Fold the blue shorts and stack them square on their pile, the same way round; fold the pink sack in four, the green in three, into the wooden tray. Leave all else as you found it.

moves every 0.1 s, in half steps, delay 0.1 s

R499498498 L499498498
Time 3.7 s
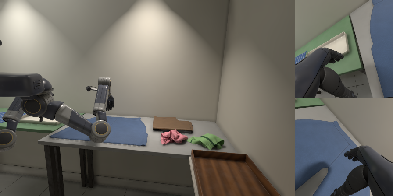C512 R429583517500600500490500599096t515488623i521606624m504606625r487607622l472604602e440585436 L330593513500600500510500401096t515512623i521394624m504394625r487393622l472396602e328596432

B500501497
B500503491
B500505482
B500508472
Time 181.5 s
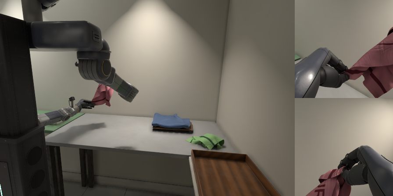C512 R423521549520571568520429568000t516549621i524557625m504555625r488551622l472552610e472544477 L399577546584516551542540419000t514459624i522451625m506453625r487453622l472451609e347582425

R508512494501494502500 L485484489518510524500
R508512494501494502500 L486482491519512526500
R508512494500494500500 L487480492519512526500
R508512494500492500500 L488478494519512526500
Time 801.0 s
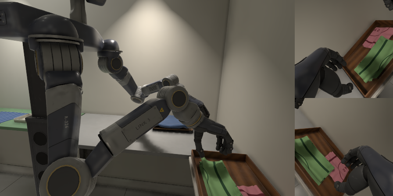C512 R546570370519598505595481524051t515514624i521580625m504580625r487580622l472582609e454565326 L555570437517598491414519548050t515485624i521420626m504420626r487420622l472418610e482554514

R448486496500502497500t500497500i500503500r500503500e458516511 L449484518498498497500t500503500i500497500m500497500r500497500l500497500
R446486497500502497500t500494500i500506500m500505500r500506500l500505500e457520516 L450484517498498497500t500506500i500494500m500494500r500494500l501496500e462508516
R446484497500502497500t500497500i500503500r500503500l500503500e458520521 L451484518500498497500t501504500i500497500m500497500r500497500l500497500
R453486497500502497500t500495500i500505500m500505500r500505500l501501500e463516520 L456486515500498497500t501506500i500495500m500495500r500495500l500495499
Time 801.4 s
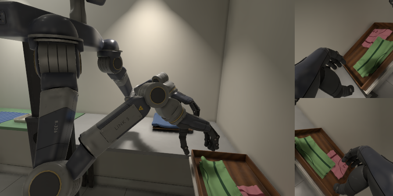C512 R535566369522598505595478522062t515509624i521585625m503585625r487586622l472588609e444569330 L544566440520597490414522546061t515491624i521415626m504415626r487414622l473413610e472557517

R462488498500500497500l500503499e469512518 L464488512499498498500
R472492498500500497500t500496500i500503500r500503500l500504499e478510514 L473492510t500503500i500497500m500497500r500497500l500497499
R480494497m501501500e485506511 L480494507499500498500
R489496498e494502505 L490498503
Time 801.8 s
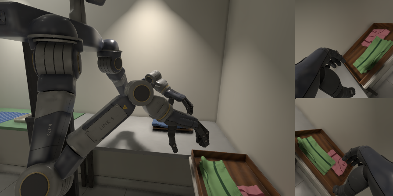C512 R528565368524597505595476522069t515505625i521589625m504589625r487589622l472592608e439571333 L538564443521597489414524545069t515495624i521411626m504411626r487411622l472409608e466558518

Rm500501500 L496498501
hold
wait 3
R497500500
R497502500
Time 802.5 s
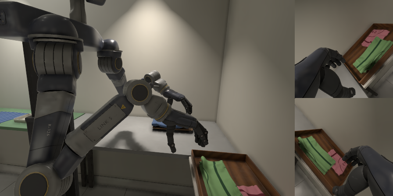C512 R528565368524597505595476522070t515504625i521589625m504589625r487589622l472592608e438571334 L538564443522597489414524545069t515495624i521411626m504411626r487411622l472409608e466558518

hold
hold
hold
hold
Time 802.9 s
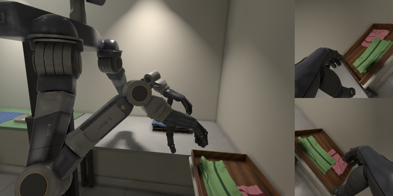C512 R528565368524597505595476522070t515504625i521589625m504589625r487589622l472592608e438572334 L538564443522597489414524545069t515495624i521411626m504411626r487411622l472409608e466558518

hold
hold
hold
hold
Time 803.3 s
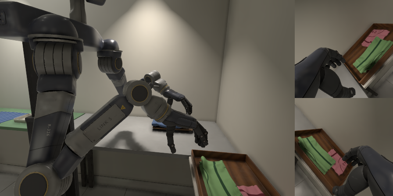C512 R528565368524597505595476522070t515504625i521589625m504589625r487589622l472592608e438572334 L538564443522597489414524545069t515495624i521411626m504411626r487411622l472409608e466558518

hold
hold
hold
hold
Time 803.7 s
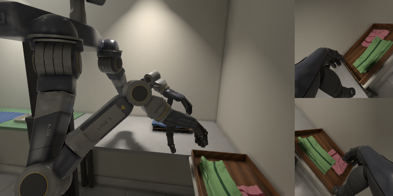C512 R528565368524597505595476522070t515504625i521589625m504589625r487589622l472592608e438572334 L538564443522597489414524545069t515495624i521411626m504411626r487411622l472409608e466558518

done
